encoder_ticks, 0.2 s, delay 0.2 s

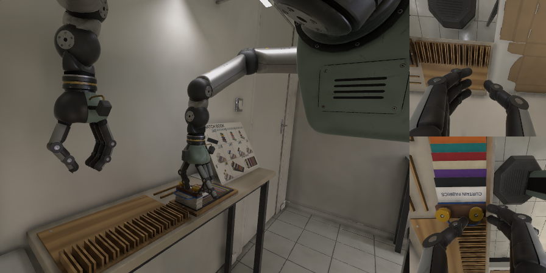R joints 98 4 -118 98 -61 4 -1, 453 20 905, 0 1 -100, -100 -7 0, 35, tips 0 -27 145, 23 25 147, 0 25 146, -23 97 134. L joints 123 55 -128 112 -74 13 53, 484 334 1040, -1 0 -100, -1 100 0, 21, tips 0 20 144, 23 -19 147, 0 -19 147, -23 -18 146. Torso joints 802. Base. Camera 28 496 1166, 63 -77 -14, -77 -64 5
3160,2094,700,3165,1356,2089,2038,35,0,-27,145,23,25,147,0,25,146,-23,97,134,3447,2674,591,3319,1207,2201,2652,21,0,20,144,23,-19,147,0,-19,147,-23,-18,146,802,0,0,2048

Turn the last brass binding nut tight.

3162,2099,700,3168,1356,2089,2035,32,0,-26,145,23,24,147,0,24,146,-23,102,129,3447,2674,591,3319,1207,2201,2652,22,0,20,144,23,-19,147,0,-19,147,-23,-18,146,802,0,0,2048
